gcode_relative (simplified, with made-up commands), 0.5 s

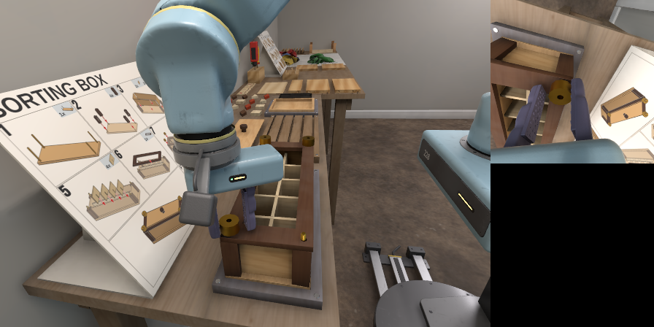R 545 337 86, -2 5 -100, 89 46 0, 32. Base. Camera 443 574 297, 23 -86 -46, -97 -22 -7

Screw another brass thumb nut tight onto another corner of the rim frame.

G91 G1 X-12.9 Y7.1 Z1.1 A-0.9 B-0.8 C63.0 S32.2
